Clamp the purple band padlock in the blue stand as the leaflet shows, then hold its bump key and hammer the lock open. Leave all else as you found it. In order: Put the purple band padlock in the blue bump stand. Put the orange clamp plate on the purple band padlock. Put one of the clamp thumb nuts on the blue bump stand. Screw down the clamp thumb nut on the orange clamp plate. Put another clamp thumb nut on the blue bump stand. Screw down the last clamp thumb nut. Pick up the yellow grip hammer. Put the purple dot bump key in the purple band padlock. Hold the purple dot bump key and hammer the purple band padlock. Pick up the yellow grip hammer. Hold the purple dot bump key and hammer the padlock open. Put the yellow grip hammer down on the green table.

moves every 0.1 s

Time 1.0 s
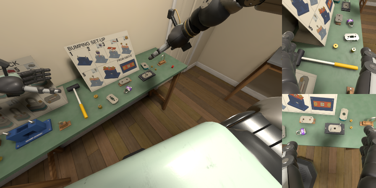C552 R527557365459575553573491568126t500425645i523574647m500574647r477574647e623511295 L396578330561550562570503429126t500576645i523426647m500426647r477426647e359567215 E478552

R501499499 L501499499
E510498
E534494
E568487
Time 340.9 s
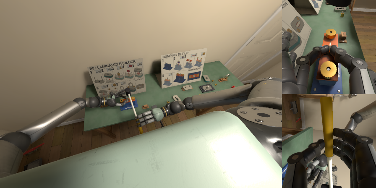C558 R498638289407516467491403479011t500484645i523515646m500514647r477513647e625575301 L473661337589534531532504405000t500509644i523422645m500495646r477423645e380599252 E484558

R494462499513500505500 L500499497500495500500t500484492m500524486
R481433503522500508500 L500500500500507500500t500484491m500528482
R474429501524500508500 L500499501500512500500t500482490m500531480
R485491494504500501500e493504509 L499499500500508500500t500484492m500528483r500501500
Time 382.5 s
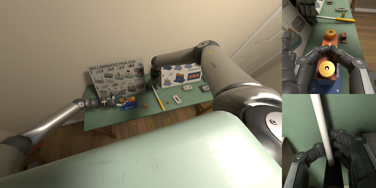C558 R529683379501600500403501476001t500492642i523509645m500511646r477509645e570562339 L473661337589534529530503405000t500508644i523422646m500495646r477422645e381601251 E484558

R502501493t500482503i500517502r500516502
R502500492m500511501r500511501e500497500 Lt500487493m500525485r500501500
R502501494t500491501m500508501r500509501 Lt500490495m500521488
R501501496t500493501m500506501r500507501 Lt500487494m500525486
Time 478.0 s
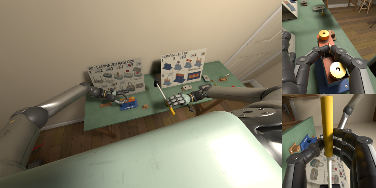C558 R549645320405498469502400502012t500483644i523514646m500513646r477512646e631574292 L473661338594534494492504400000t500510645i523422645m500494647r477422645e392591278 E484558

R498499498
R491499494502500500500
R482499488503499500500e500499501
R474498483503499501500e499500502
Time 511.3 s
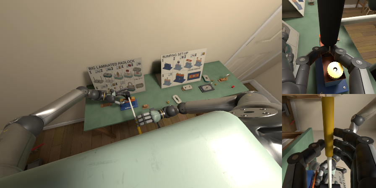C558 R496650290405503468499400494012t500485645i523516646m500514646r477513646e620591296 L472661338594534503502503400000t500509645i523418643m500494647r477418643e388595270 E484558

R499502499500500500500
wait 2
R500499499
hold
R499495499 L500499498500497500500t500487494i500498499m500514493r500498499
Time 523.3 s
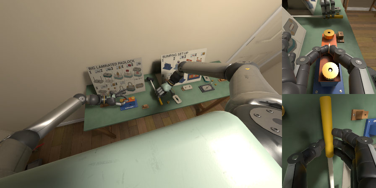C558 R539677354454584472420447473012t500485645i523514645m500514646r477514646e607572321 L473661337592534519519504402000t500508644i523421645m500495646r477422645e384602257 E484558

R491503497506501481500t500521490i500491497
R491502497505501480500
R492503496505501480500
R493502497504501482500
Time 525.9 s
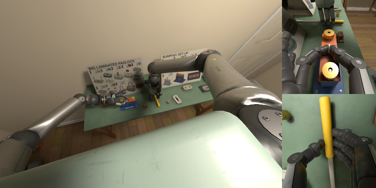C558 R534681352519597487405516474012t500485645i523513645m500514646r477514646e576570337 L473661337592534519519504402000t500508644i523421645m500495646r477422645e385602257 E484558

R500501499502503496500
R501501499501502496500
Re491498502
hold
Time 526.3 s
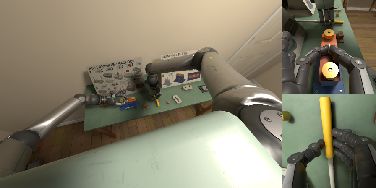C558 R534681352523597488405520477012t500485645i523513645m500514646r477514646e573569338 L473661337592534519519504402000t500508644i523421645m500495646r477422645e385602257 E484558

hold
hold
Rt500511496i500496499m500493498r500493498
Rt500499500i500499500m500499500r500499500
Ri500501500m500501500r500501500
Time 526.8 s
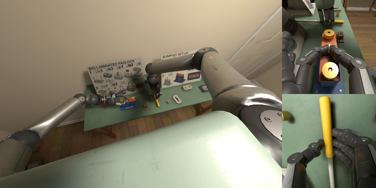C558 R534681352523597488405520477013t500483645i523513646m500514646r477514646e572568338 L473661337592534519519504402000t500508644i523421645m500495646r477422645e385602257 E484558

hold
R501501498500500500500t500501499i500502500m500502500r500502500
Rt500500499i500502500m500502500
Rt500496499i500505500m500505500r500507501
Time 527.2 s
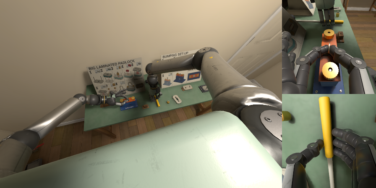C558 R534681352523597488405520477017t500481645i523515646m500516646r477514645e573568338 L473661337592534519519504402000t500508644i523421645m500495646r477422645e385602257 E484558

Rt500492499i500508500m500507500r500512501
Rt500492500i500507501m500507500r500513502
Rt500496500i500505501r500514502
Rr500513502
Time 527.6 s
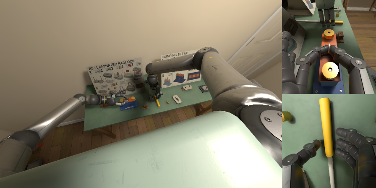C558 R534681352523597488405520477031t500474645i523522646m500523646r477519645e573568338 L473661337592534519519504402000t500508644i523421645m500495646r477422645e384602257 E484558

Rr500513502
Rr500513503
hold
R499498499r500512504
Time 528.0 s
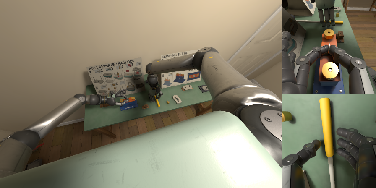C558 R534681352523597489405520477032t500474645i523523646m500524646r477523645e573568338 L473661338592534519519504402000t500508644i523421645m500495646r477422645e384602257 E484558

R499493499r500513504
R500491498e498493502
Rr500503501e497494502
Rr500493499
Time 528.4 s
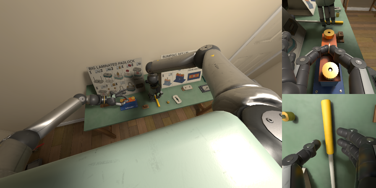C558 R534678352523597488405520477032t500474645i523523646m500524646r477534648e573566338 L473661337592534519519504402000t500508644i523421645m500495646r477422645e385602257 E484558

Rr500491498
Rr500492498
R500499499501500501500t500503500i500498500m500498500r500496499
R500500499502500503500t500500501i500501500m500501500r500499500
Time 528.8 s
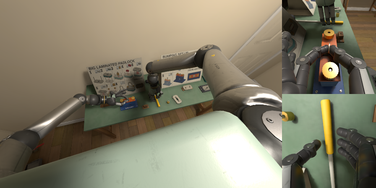C558 R534678352522597489405519477030t500475645i523523646m500523646r477525647e574566338 L473661337592534519519504402000t500508644i523421645m500495646r477422645e385602257 E484558

R501501499503499505500t500504500i500498500m500498500r500498500
R502501498504499506500t500501500i500499500m500499500r500499500
R503500499505499507500t500502500i500499500m500499500
R502500499506499509500t500506498i500497499m500498499r500497499
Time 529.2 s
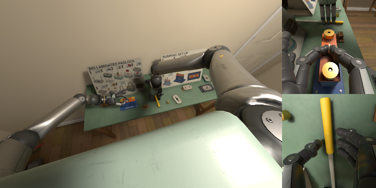C558 R535679352513599495403511476028t500477645i523522646m500523646r477524647e581565336 L473661337592534519519504402000t500508644i523421645m500495646r477422645e385602257 E484558

R502501498506499509500t500501500i500499500m500499500r500499500
R502501498505499507500t500499500r500498500
R501501499504499506500i500501501
R501501499504499505500
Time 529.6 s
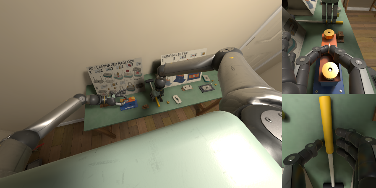C558 R535680352502600503403503475026t500478645i523521647m500522646r477522646e591565333 L473661337592534519519504402000t500508644i523421645m500495646r477422645e384602257 E484558

R501503499503499504500
R501507498
R501507499 Lt500479488i500501500m500532479r500501500
R500503499
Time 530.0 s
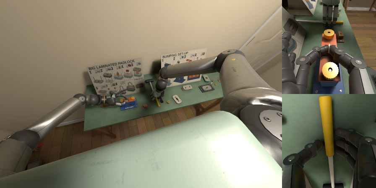C558 R535682352499600504403501475026t500477645i523521646m500522646r477522646e594567331 L473661338592534519519504402000t500508644i523422645m500495646r477422645e384602257 E484558

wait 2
Rt500501500i500499500m500499500r500499500
R500501499501500500500t500504500i500496500m500496500r500496500
Rr500496500
Rt500504500i500496500m500496500r500496500
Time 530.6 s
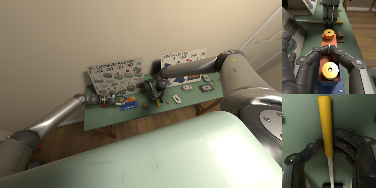C558 R535682352499600505403500475020t500480645i523519646m500519646r477518646e594567331 L473661338592534519519504402000t500508644i523423645m500495646r477423645e385602257 E484558

Rt500504500i500496500m500496500r500496500
Rt500504500i500496500m500496500r500496500
Rt500504500i500496500m500496500r500496500
Rt500499500i500496500m500501500r500501500
Rm500501500r500501500
Rt500501500i500501501m500499500r500499500
Rt500511496i500497499m500494498r500494498
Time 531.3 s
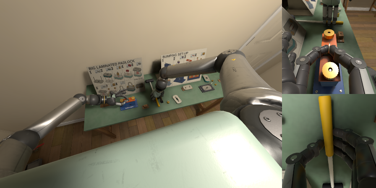C558 R535682352499600505403500475016t500482645i523516646m500516647r477516647e594567331 L473661338592534519519504402000t500508644i523423645m500495646r477423645e385602257 E484558

Rt500519492i500492497m500490496r500490496
Rt500523489i500488495m500487495r500487495
Rt500521490
R501500499i500489496
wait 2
R500499500499500503500
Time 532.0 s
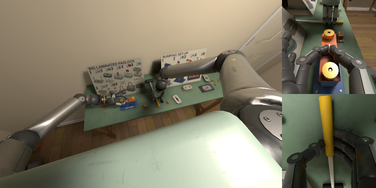C558 R535683352499600505403500475012t500485644i523515645m500515646r477515646e594567331 L473661337592534519519504402000t500508644i523423645m500495646r477423645e385602257 E484558

R500497501498500507500
R501496501498500510500
R503497501498500513500
R504497501497500516500
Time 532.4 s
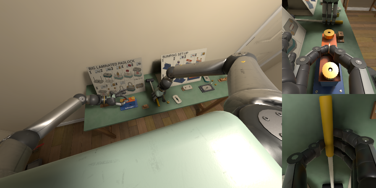C558 R536682352483598501405483475012t500485644i523515646m500515646r477514646e602566327 L473661337592534519519504402000t500508644i523423645m500495646r477423645e384602257 E484558

R505496501497500519500
R506496501497499520500e524499482
R507496501496499520500
R506495501496499519500
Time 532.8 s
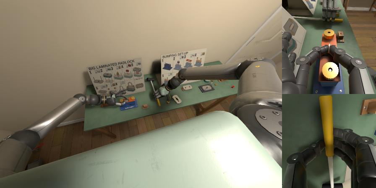C558 R538680353455589495414455476012t500485644i523515646m500515646r477514646e613566319 L473661338592534519519504402000t500508644i523423645m500495646r477423645e384602257 E484558

R507496500495499519500
R507495501495500520500
R507495501494500519500
R507494501493499518500
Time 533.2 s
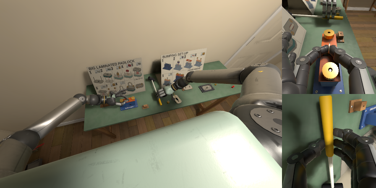C558 R540678354432573488430431480012t500485644i523515646m500515646r477514646e617569314 L473661338592534519519504402000t500508644i523423645m500495646r477423645e384602257 E484558

R506493501492500518500
R506492501492500518500
R506492500492500518500
R505490501491501518500
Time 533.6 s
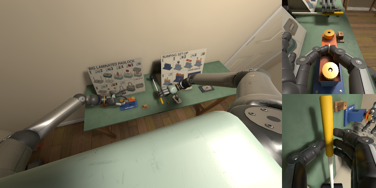C558 R543675354416550480451413490012t500485644i523515646m500515646r477514646e615575313 L473661337592534519519504402000t500508644i523423645m500495646r477423645e384602257 E484558

R505490501490501517500
R505489501489501517500
R505488501489502517500
R505486500490502517500
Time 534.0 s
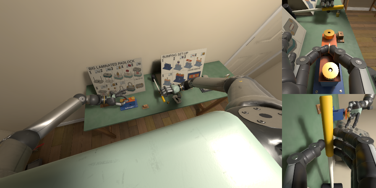C558 R545669355406523476475403506012t500485644i523515646m500515646r477514646e610585313 L473661337592534519519504402000t500508644i523423645m500495646r477423645e384602257 E484558

R504483498492502517500
R504478489495501515500
R505474477498500513500
R504474466502499509500
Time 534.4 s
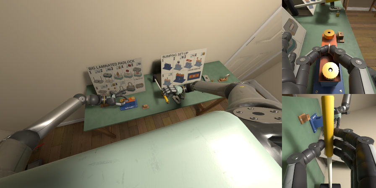C558 R547660349403502476495401513012t500485644i523516646m500514646r477513646e612589307 L473661337592534519519504402000t500508644i523423645m500495646r477423645e384602257 E484558

R503477460505498505500
R502480460506497502500
R502482462505497502500
R501483466505497502500
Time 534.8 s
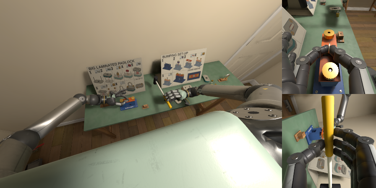C558 R548652332404500473498400506012t500485644i523516646m500514646r477513646e624580298 L472661338592534519519504402000t500508644i523423645m500495646r477423645e384602257 E484558

R501486471505498501500
R501488475504498501500
R501489479503498501500
R501491482
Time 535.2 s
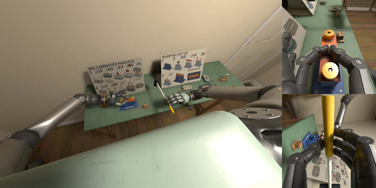C558 R549647323404500470499400501012t500485644i523516646m500514646r477513646e630574294 L472661338592534519519504402000t500508644i523423645m500495646r477423645e384602257 E484558

R500493486502499501500
R500495492
hold
R499499498
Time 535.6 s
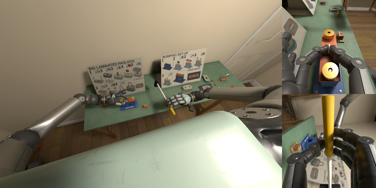C558 R549645320405500470500400500012t500485644i523516646m500514646r477513646e631571292 L472661338592534519519504402000t500508644i523423645m500495646r477423645e384602257 E484558

hold
R498499498
R491499494502499500500
R482498488503499500500
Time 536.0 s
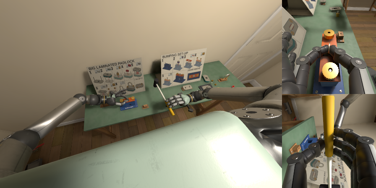C558 R547645319405500469500400499012t500485644i523516646m500514646r477513646e631572292 L472661338592534519519504402000t500508644i523423645m500495646r477423645e384602257 E484558

R474497483503499500500
R469496480503499501500
R463496477504500501500
R459496474504500501500e497505503
